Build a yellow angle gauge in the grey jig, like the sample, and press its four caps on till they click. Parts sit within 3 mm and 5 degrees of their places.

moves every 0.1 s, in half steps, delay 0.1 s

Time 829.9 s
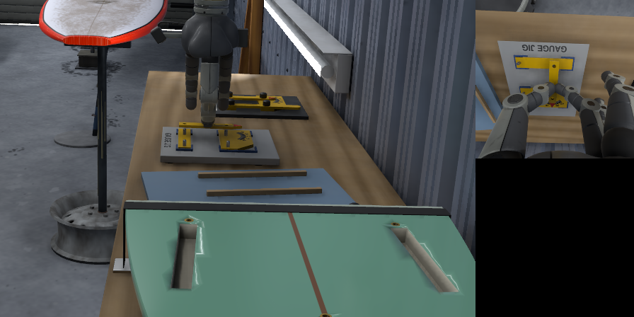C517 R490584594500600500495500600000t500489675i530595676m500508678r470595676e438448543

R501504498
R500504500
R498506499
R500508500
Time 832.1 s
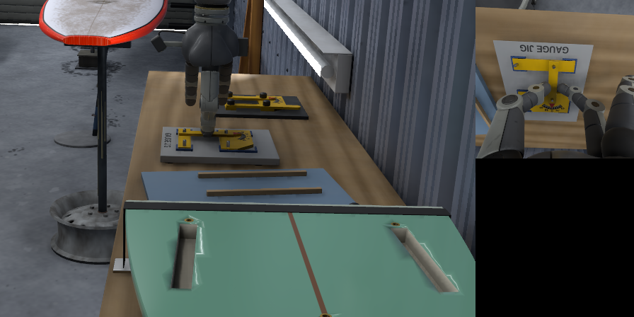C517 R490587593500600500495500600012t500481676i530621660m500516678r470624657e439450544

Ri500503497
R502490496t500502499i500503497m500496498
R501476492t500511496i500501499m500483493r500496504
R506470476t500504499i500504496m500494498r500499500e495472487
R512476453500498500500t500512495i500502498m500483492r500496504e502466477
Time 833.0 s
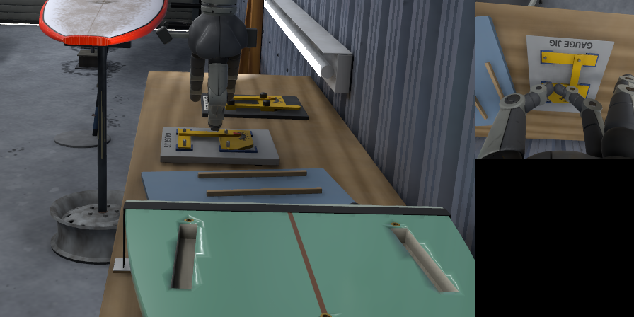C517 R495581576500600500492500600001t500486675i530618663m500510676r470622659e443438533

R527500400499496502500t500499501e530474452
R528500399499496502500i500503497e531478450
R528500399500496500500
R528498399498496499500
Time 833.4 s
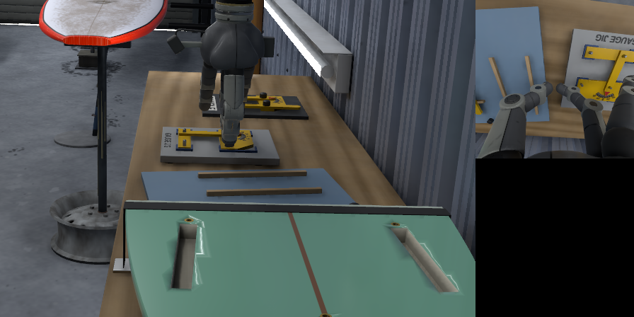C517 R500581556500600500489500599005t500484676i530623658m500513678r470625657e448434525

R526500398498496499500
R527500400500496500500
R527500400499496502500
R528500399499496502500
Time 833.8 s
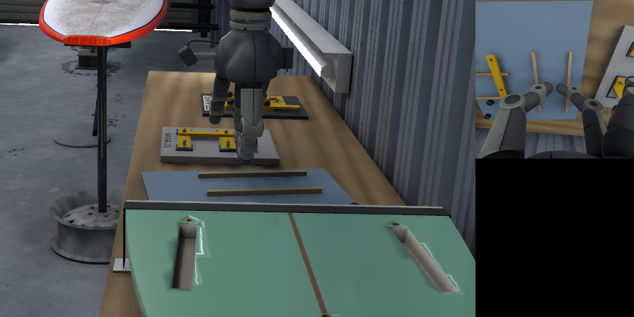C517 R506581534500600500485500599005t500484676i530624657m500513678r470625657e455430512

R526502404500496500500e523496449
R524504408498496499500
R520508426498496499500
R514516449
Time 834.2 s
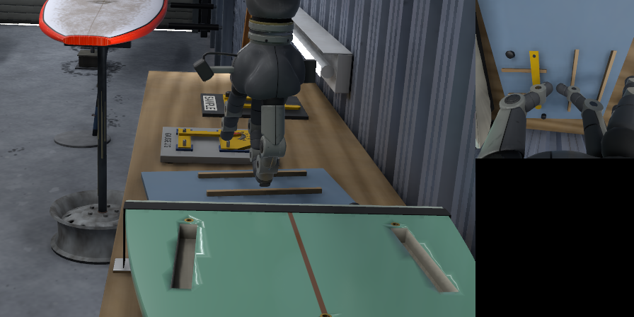C517 R512582512500600500482500598005t500484676i530625657m500513678r470625657e461429500

R507516470500498500500
hold
hold
R500498500
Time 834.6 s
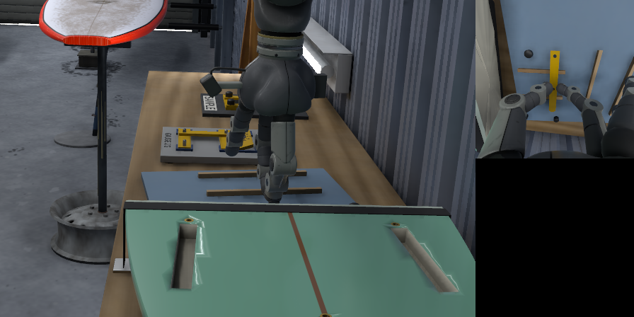C517 R514584504500600500480500598005t500484676i530625657m500513678r470625657e464431495

hold
hold
R500508500
R499518502
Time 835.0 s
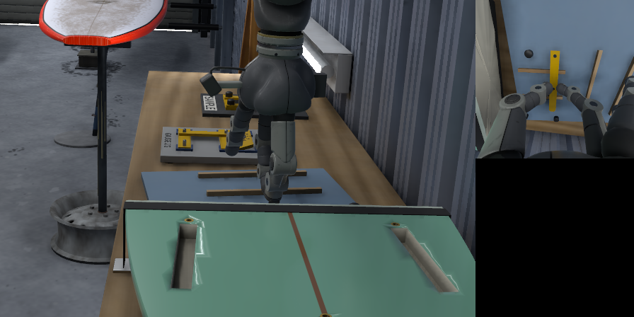C517 R515584504500600500480500598005t500484676i530625657m500513678r470625657e464430495

R499520502
R500514500t500504500m500496500
R500508500t500505500m500495500
Rt500505500m500495500
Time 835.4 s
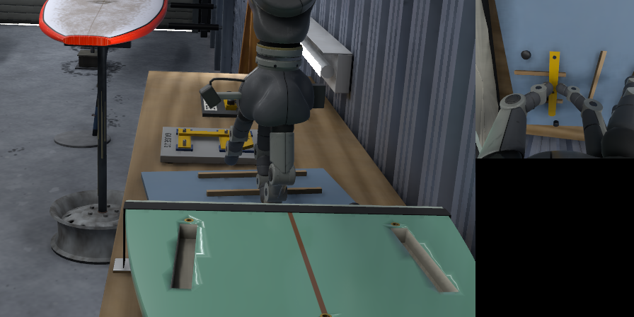C517 R514588504500600500480500598002t500486676i530625657m500511678r470625657e466433496

R500502500t500502499m500498499
R500504500t500505498i500497502m500493497r500497503
Rt500507497i500493506m500489495r500493506
Ri500492506r500493506
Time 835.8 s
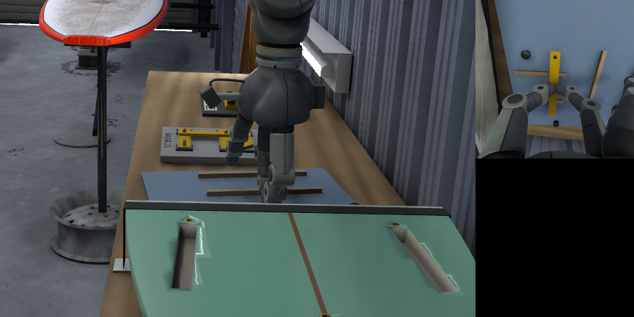C517 R514588504500600500480500598000t500489675i530623658m500509678r470623658e466433496

Ri500492506r500492506
Ri500492506r500492506
R500500500i500492505r500492506
R499488502i500492505r500492505
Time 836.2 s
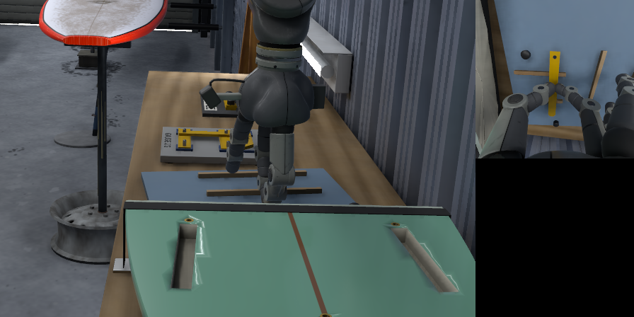C517 R514588504500600500480500598000t500489675i530613666m500509678r470614666e466433496

R499474508i500492505r500492505
R493466525500502500500i500492505m500490496r500492505
R486470546500504500500i500492504r500492505
R481480566498504499500i500492504r500492504
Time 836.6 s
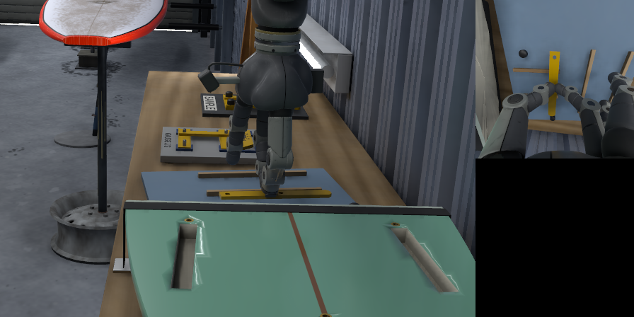C517 R513582508500600500481500598000t500489675i530603672m500508678r470604672e463430497

R477492580497506501500i500493504r500495502
R478496589500506500500r500497501e474506558
R475498594500504500500r500497501e474508558
R474500596500504500500e475512557
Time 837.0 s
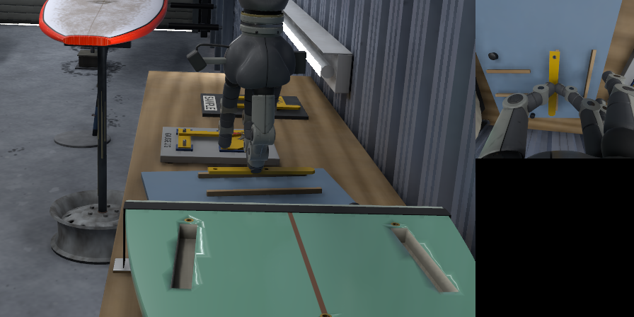C517 R509580527500600499486501599000t500489675i530595676m500508678r470597675e457429508

R473502598502504501500e473514556
R474500596502504501500e472514553
R474498596500504500500e471516550
R474500596500506500500
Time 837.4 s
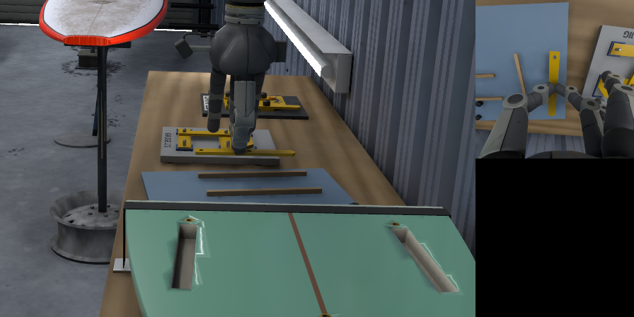C517 R503581548500600499489501599000t500489675i530595677m500508678r470595676e451432520

R475500594
R476504588503504499500
R477506580503506499500
R483512558
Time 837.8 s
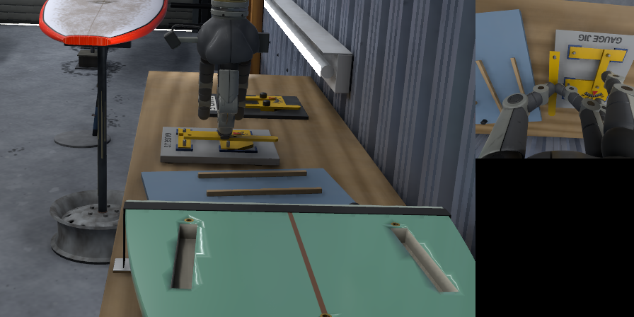C517 R497581569500600500493500600000t500489675i530595677m500508678r470595676e445437530

R490516537500502500500
R497510516
R500502504
hold
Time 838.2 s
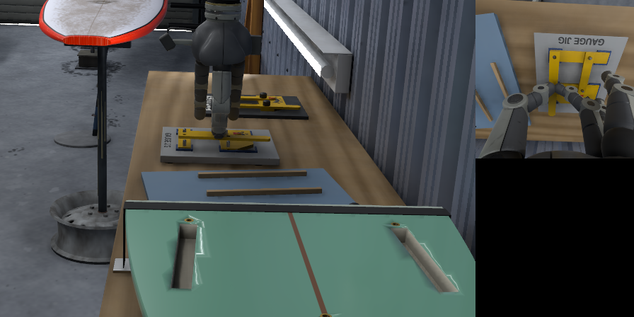C517 R495584576500600499495501600000t500489675i530595677m500508678r470595676e443441536

hold
hold
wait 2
R500502500499500497500
R500504500
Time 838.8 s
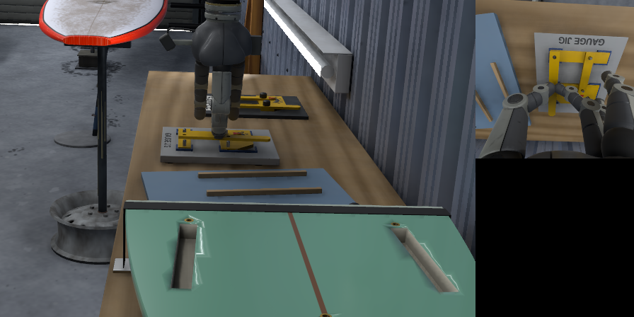C517 R495584576500600500494500600000t500489675i530595677m500508678r470595676e443441536

R500504500
R501506498
R501508498
R500510500
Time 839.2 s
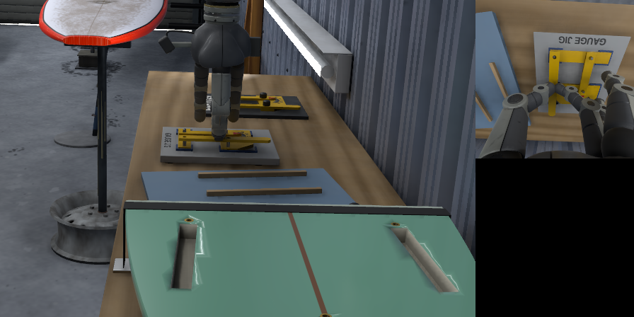C517 R495585576501600499494501600000t500489675i530595677m500508678r470595676e442442536

R500510500
R500508500
R500506500
R500504500
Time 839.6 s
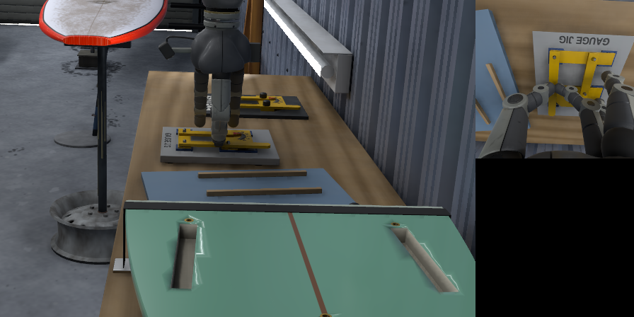C517 R495587576501600499494501600000t500489675i530595677m500508678r470595676e443443537

hold
hold
Rt500505498i500503498m500492496r500502499
Rt500500499i500514492m500498498r500513493
Rt500494500i500517491m500506500r500525485
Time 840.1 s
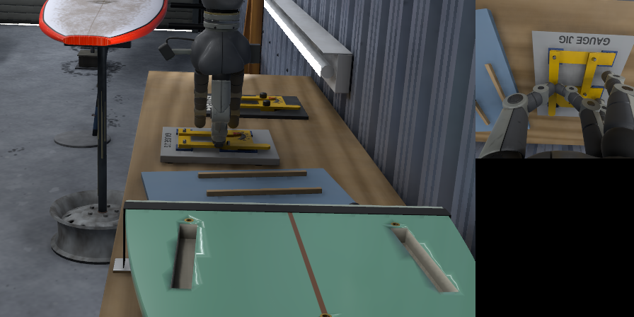C517 R495587576501600499495501600000t500489675i530596676m500508678r470596675e443444537

R500500500t500492501i500521486m500508501r500521487
Ri500517488r500515489
Rt500494501i500513490r500508493
hold
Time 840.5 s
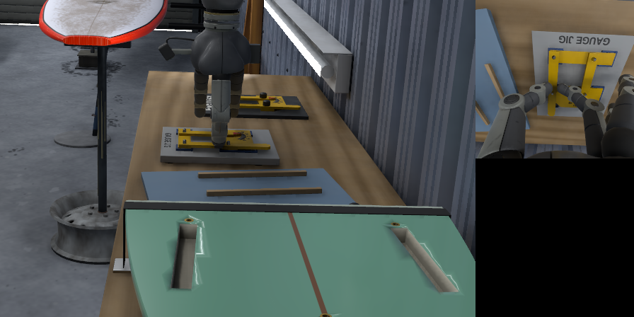C517 R495587576501600499494501600009t500483676i530621660m500515678r470621660e443444537

Rt500499500
R499492497
R499480497
R500466500
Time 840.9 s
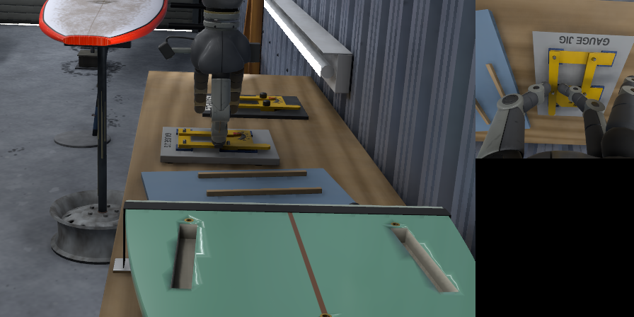C517 R495586576501600499495501600012t500481676i530624658m500516678r470624657e443443537

R500456500e484474493
R500462500e485478495
R500482500
hold
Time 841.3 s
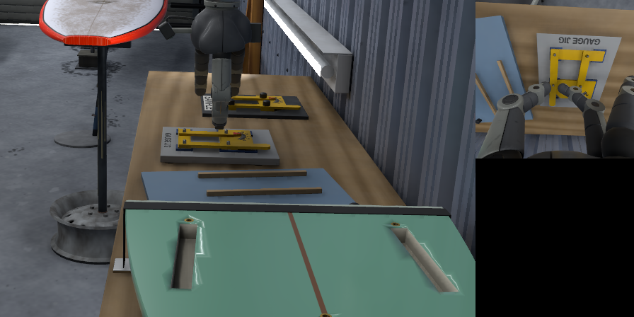C517 R495578576501600499495501600012t500481676i530624658m500516678r470624657e440438535

hold
hold
Rt500497501m500504501
Rt500479507m500522506
Rt500452507m500548506
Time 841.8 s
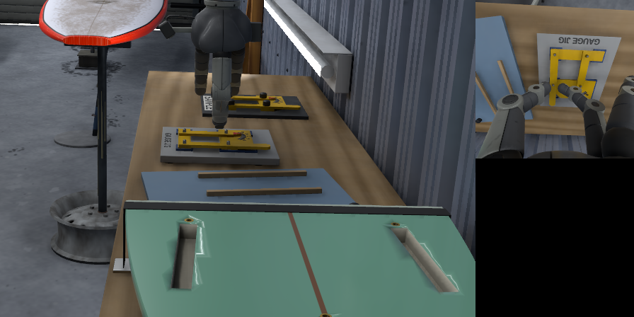C517 R495578576501600499495501600013t500481676i530624658m500517678r470624657e440438535

Rt500439501m500558500
Rt500448495m500552494
Rt500467493
Rt500481494
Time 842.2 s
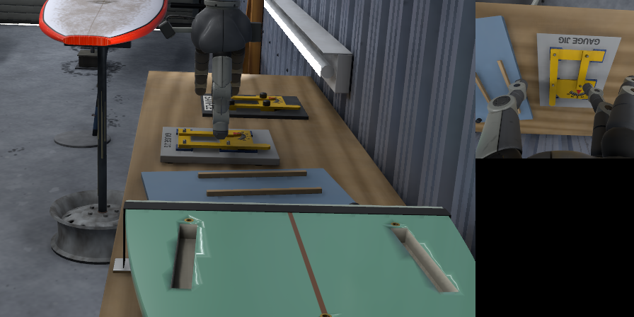C517 R495578576501600499495501600127t500425682i530624658m500576682r470624657e440438535

Rt500490496
hold
R508500488500496500500t500507499m500493500
R519502467502492501500t500511499m500489499
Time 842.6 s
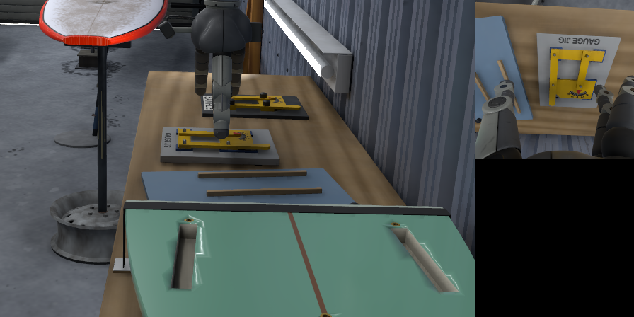C517 R495578576501600499495501600152t500408676i530624658m500590679r470624657e440438535

R534504445502486501500t500510499m500490499
R544506428502480501500t500509499m500490499
R545508424502476501500t500508500m500489500
R546508422502474501500t500507500m500488500
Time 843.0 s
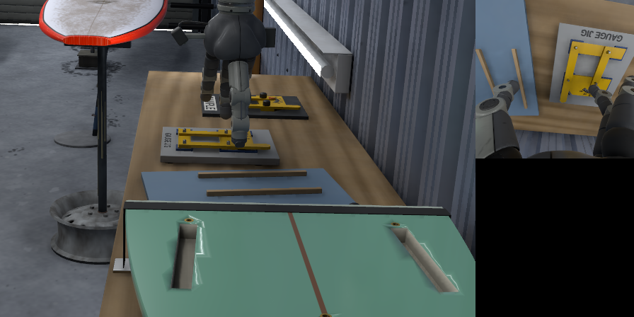C517 R502579565501600500483500599133t500420676i530624658m500577678r470624657e447436528

R546508422502474501500t500507500m500488500
R546506422500474500500t500507500m500488500
R546506422500474500500t500507500m500488500e537504453
R547506425502476501500t500508499m500488500e537506451
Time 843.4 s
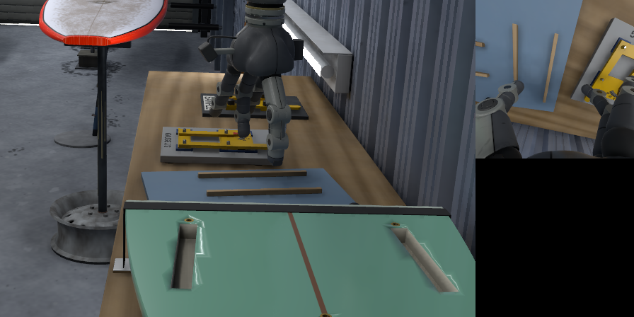C517 R514581546500600501461499592107t500430676i530624658m500560678r470624657e459436513

R548508423502476501500t500508499m500488499
R546508422501474503500t500509500m500488494
R545508424501474503500t500509500m500488488
R547506425500476500500t500510500m500487484
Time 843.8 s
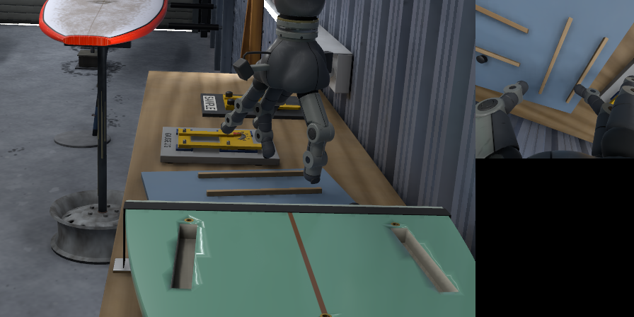C517 R523583531499600502445497584086t500437676i530624658m500546676r470624657e466438504

R548506423500476500500t500510500m500489488
R546508422502474501500t500510499m500490494
R548510423502474501500t500512491m500491498
R547508425502476501500t500512487m500494499
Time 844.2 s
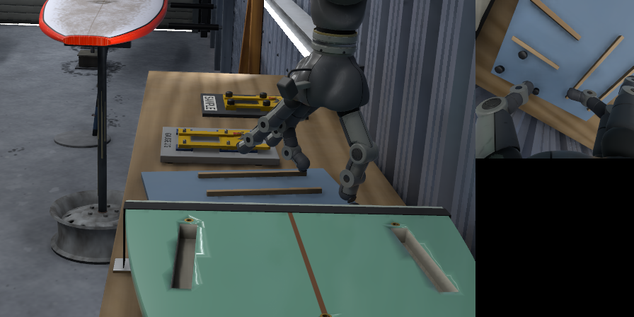C517 R533584514497600503430496571059t500448676i530624658m500531661r470624657e473441491

R544510426500476500500t500512484m500495500e522526455
R544512428500474500500t500511489e521530459
R537516438500478500500t500509494
R528518453500484500500t500507498
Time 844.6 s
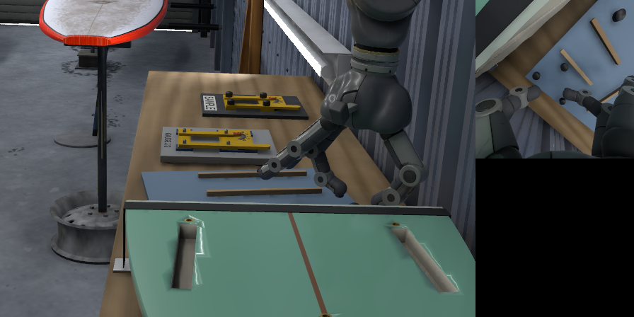C517 R544587497496600503417495555036t500465660i530624658m500524660r470624657e479448479

R517514472500490500500t500505500
Rt500505501
Rt500504500i500500499m500497499r500500501
Rt500506498i500498502m500492496r500496504
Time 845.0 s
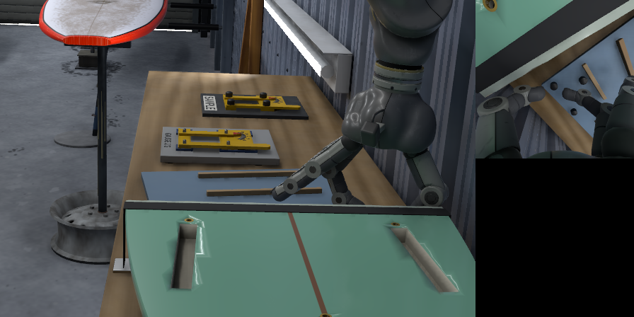C517 R548590490495600503413495548028t500472658i530624658m500523660r470624657e481452475

Rt500501500i500501499m500498499r500500501
R500506500t500499501m500501501r500501499
R499514502t500501500i500502498m500499501r500500499
R501518503t500502500i500503497m500500501r500501499
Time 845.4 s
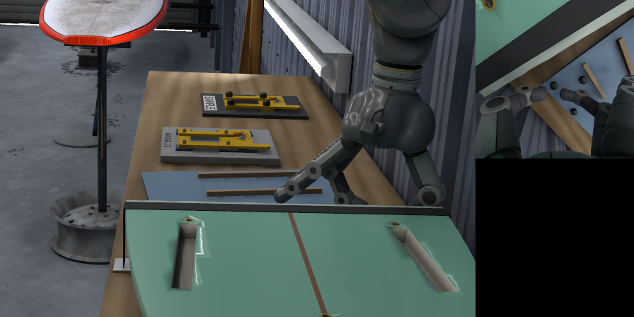C517 R548591490496600503413495548022t500475658i530621660m500520659r470623659e481453475

R501518503m500498500
R500512500t500503499i500499500m500496499r500500499
R498506499t500505501i500504496m500496501r500504497
Rm500496501
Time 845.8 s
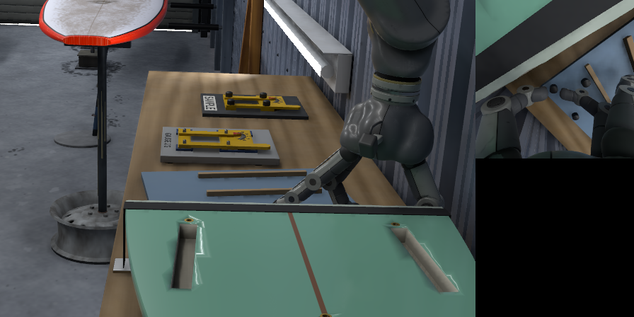C517 R548594491496600502413495548018t500477657i530620661m500518659r470621661e482455475

R500502500t500504501m500496501
R500502500t500504500m500495500
Rt500504500m500495500
Rt500500499m500499499
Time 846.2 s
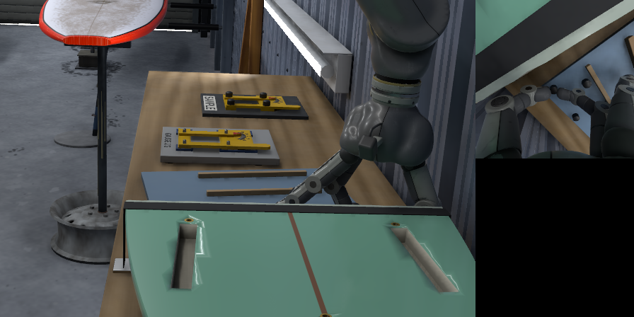C517 R548594491496600503413495548009t500481658i530620661m500513660r470623659e482455475

Rt500502498i500503498m500496497r500499500
Ri500498501m500495496r500495504
Rt500503498i500495504m500494497r500493506
R500498500i500492506r500495504
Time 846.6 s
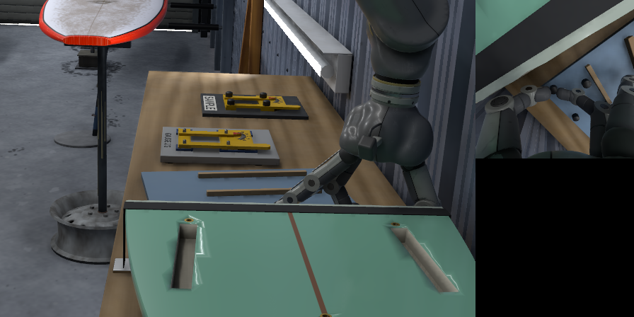C517 R548594491496600503413495548008t500481658i530620661m500513660r470619662e482455475

R500484500i500492506r500496503
R498468505500502500500i500492506
R490460522500510500500i500493504r500497502
R481462542499518502500
